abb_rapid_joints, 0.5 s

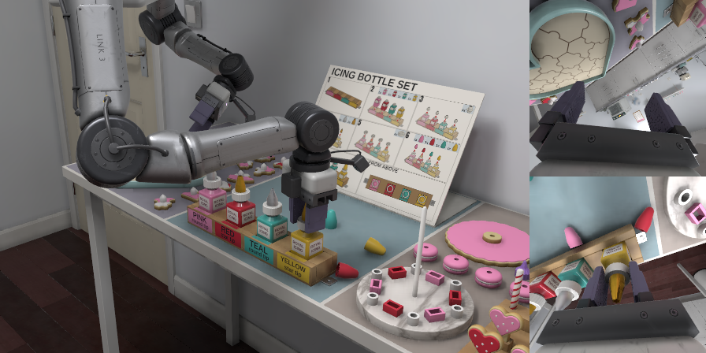R joints 3 27 -23 105 -154 96 171, 383 -255 105, 0 0 -100, 58 -81 0, 35. L joints -21 45 -30 122 75 -80 34, 114 181 140, -50 -59 -64, 18 -79 59, 94. Torso joints 692. Base. Camera 363 -1196 570, -6 92 -38, 100 6 0
T_ROB_R: MoveAbsJ [2.9,26.7,-22.9,104.9,-154.0,96.0,171.4], vmax, fine, tool0;
T_ROB_R: g_MoveTo 35.1;
T_ROB_L: MoveAbsJ [-21.3,45.4,-30.4,121.9,74.9,-79.7,33.6], vmax, fine, tool0;
T_ROB_L: g_MoveTo 94.0;
Set_torso [692.0];
Set_base [0.0,0.0,0.0];

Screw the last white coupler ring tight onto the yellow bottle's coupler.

T_ROB_R: MoveAbsJ [2.8,26.4,-22.5,104.7,-154.2,96.3,172.4], vmax, fine, tool0;
T_ROB_R: g_MoveTo 45.9;
Set_base [-0.1,0.1,0.0];
